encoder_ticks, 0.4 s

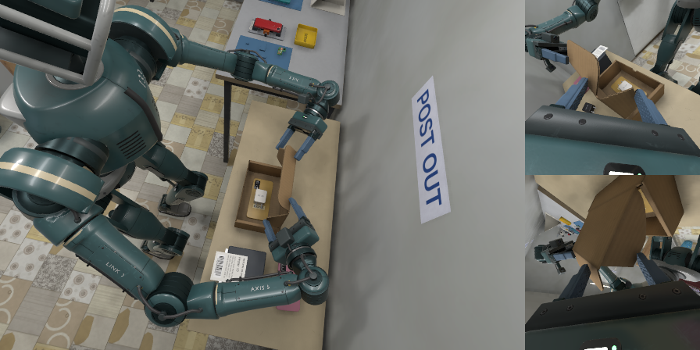R joints 63 25 -44 60 -63 102 57, 508 -97 187, -41 81 -43, -53 -59 -61, 84. L joints 59 29 -42 68 -62 98 -119, 500 101 186, -36 -83 -43, -56 56 -61, 84. Torso joints 362. Base. Camera 419 -342 862, 3 45 -89, 97 20 13
2761,2337,1551,2734,1336,3210,2698,84,2724,2379,1565,2818,1340,3160,694,84,362,0,0,2048

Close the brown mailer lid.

2766,2311,1540,2717,1327,3194,2696,84,2730,2351,1555,2798,1328,3145,691,84,362,0,0,2048
